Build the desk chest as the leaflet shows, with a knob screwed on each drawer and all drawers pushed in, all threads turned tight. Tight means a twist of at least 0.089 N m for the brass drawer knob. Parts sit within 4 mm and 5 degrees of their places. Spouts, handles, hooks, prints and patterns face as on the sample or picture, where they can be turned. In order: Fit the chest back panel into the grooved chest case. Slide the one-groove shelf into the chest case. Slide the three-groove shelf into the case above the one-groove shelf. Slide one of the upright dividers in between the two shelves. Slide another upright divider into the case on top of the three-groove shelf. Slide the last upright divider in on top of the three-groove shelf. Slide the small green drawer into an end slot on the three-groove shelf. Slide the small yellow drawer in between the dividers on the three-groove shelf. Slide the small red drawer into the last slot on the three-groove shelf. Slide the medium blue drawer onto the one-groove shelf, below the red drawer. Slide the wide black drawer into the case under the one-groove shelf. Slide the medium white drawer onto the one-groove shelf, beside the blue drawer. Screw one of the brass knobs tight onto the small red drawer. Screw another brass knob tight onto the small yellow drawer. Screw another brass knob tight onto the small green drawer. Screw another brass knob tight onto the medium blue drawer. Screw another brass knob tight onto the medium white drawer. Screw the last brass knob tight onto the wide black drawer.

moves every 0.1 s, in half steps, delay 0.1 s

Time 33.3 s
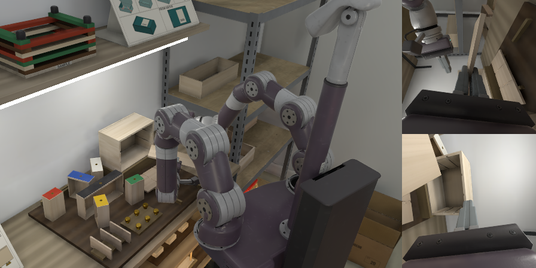C530 R478696598406522526478402504000e562629553 L495715562500511599480597489010e497639500

R437512567493536487500 L494508531516460496500
R452510549496528490500 L491510528514462495500
R470506529497518494500 L488514525513462493500
R487502512497510497500 L483516525511460492500
L478520524509458492500
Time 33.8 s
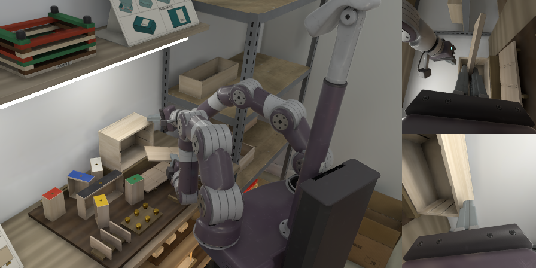C530 R463699613418532547473405516000e553637552 L492718570467500595487599496010e512649512

L473522521509458492500
L469524519507460493500
L463528519504460493500
L460528519504458493500
L457528519504458493500
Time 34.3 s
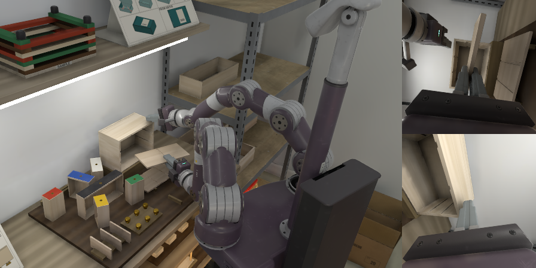C530 R463699614419532549472405517000e552637552 L485724576436497577494600499010e524658519

L456528518502462493500
L463524513502472493500
L474516508500480494500
L489506503
L497500500
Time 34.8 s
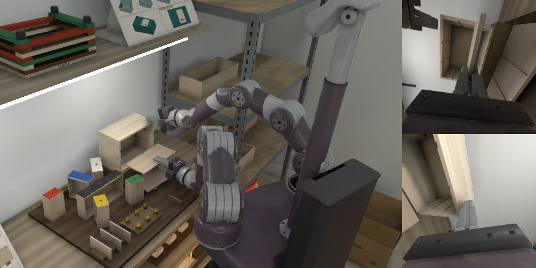C530 R463699614419532549472405517000e552637552 L475731580417500555500600500010e526666523

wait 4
L500498497
hold
hold
hold
R499502504 L496498504
R497506508501498499500 L488498511501500501500
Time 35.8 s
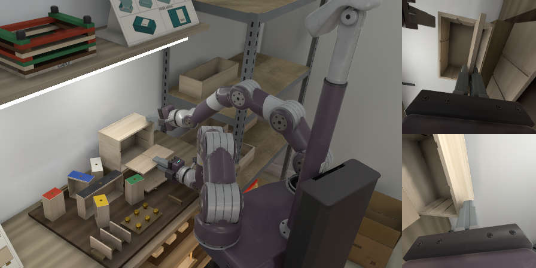C530 R463699614419532549472405517000e552637552 L474731581416500554500600500010e526667523

R497510508 L484500515
R499510504 L484500515501502501500
R500510500 L487498512
R500506497 L489498508
L490498504
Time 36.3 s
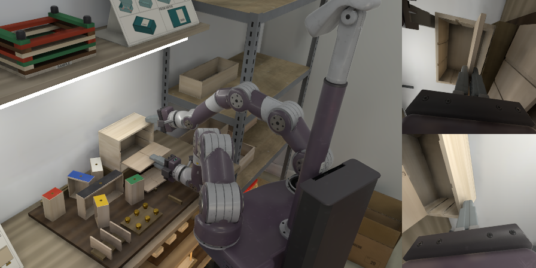C530 R462702616419532548472405516000e552640553 L470732585416499555499600501010e523669524

L489498505
L489498505
L489496505
L490496504
hold
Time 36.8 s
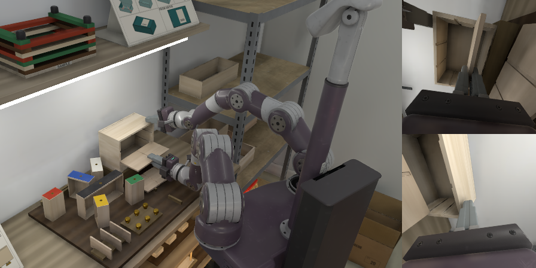C530 R462702616418532548473405516000e551641553 L468732586416499555499600501010e522670524

hold
hold
R500508497 L484498507
R500510497 L471498516
L457498525
L447496529
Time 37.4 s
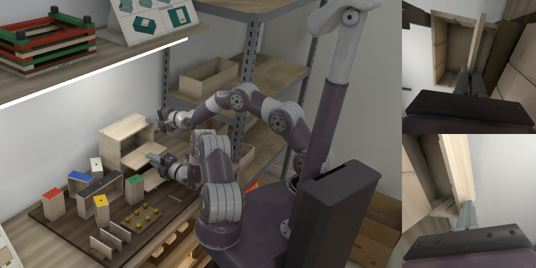C530 R462702616418531548473405516000e551641553 L466732588416499555499600501010e520671524

R500510497500500497500 L443496533
L443496533
L449496527
L456496523
L467496518
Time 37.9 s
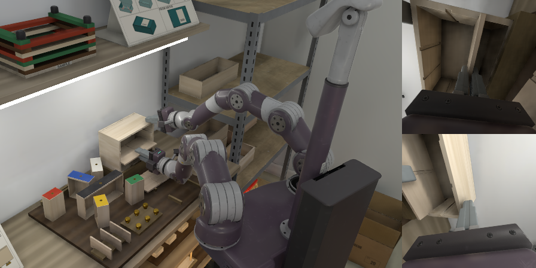C530 R462702616418531548473405515000e551641553 L453732595416499555499600501010e512676524

L476496512
L486496505
hold
hold
R501504499500500497500 L497496497501500501510
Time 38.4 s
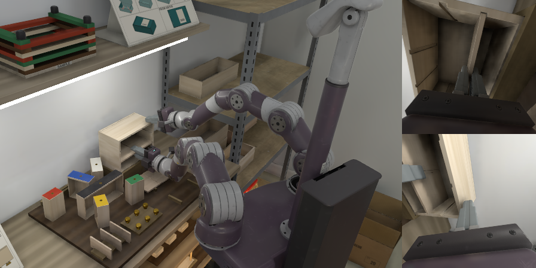C530 R462702616418531548473405515000e551641553 L449732598417499555499600501010e510679524

R501498499501500499500 L503496494501500501508
L514498486
R501498499500500500500 L530498479
R501504499499500499500 L540492472499502499500
R501506496 L544490465497508497512
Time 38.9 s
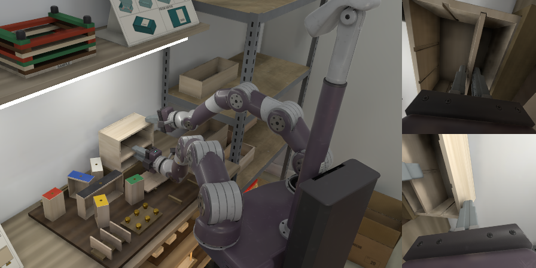C530 R462702616418531548473405515000e552640553 L451732596417498555499600501018e512677524

R501498496 L539480463496520496500
R503486497 L532474461493532496500
R507470493 L530468457490538496500
R516460488500502500500 L531468454492538497500
R536466474 L532468452492538500500
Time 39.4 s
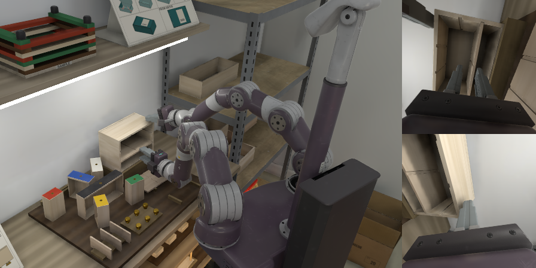C530 R462699615418532548472405515000e552638553 L461727587430505571502600495030e511660519

R552480464500500500540 L532470450494538503500
R553514454501496501540 L533472448499540504500
R548550446501492504534 L532474447501540507500
R542576440501490504500 L531476445501540507500
R539586437503490506500 L529478444501540507500
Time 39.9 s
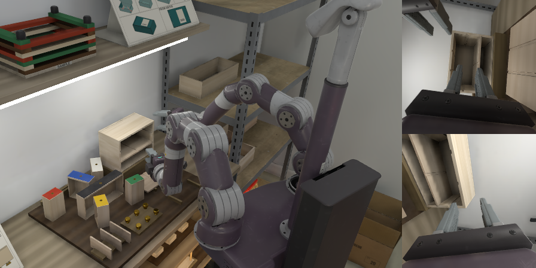C530 R473700606417530547473405514050e557631549 L469719574457507590497600491030e501648508

R539590434503488506500 L529480444497540503500
R538592433503488506500 L529486444490538498500
R538590436503488506500 L528490448487538496500
R539590434503488506500 L526492450489538494500
R539588437503488506500 L523492452492540491500
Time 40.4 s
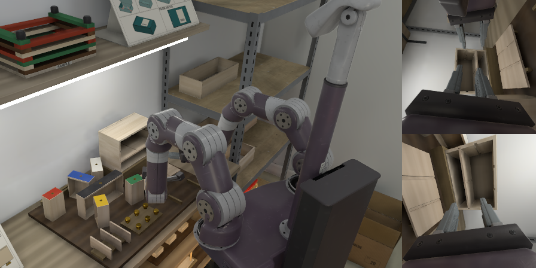C530 R483723589412525539477403510050e554644550 L476716560489512599493599488030e490640495

R535582441504488507500 L522494454494540491500
R529566452503490506500 L521492455502540493500
R519542468501494504500 L521494455506540492500
R510520485 L519494456509540492500
L516494459511538492500
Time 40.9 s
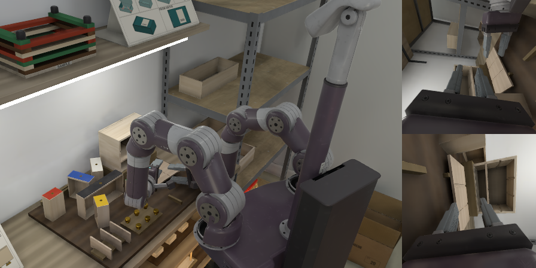C530 R490742576407520532481402505050e553662551 L482714549524513596495599488030e480639484

L513494462513538493500
L515494463516538493500
L513494462516538493500
L515496455511538495500
L514500442504538499500
